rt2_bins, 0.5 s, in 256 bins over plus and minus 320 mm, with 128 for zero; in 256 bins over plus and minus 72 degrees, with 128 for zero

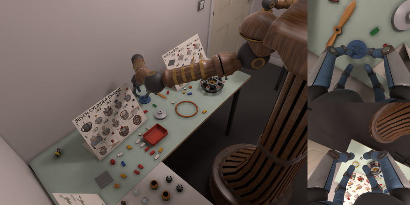R 435 -300 1116, 0 0 -100, 10 100 0, 43, tips 0 -32 179, 32 0 179, 0 31 179, -32 0 179. L 727 486 881, -1 -1 -100, -98 -18 1, 62, tips 0 41 179, 40 0 179, 0 -41 179, -41 0 179. Base. Camera -408 981 1965, 64 -32 -70, -52 -85 -9

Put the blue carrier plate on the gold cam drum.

0 128 128 128 128 128 128 199 128 128 128 128 128 128 128 128 128 128 128 128 128 128 124 129 128 129 174 128 128 128 128 128 128 128 128 128 128 128 128 128 128 128
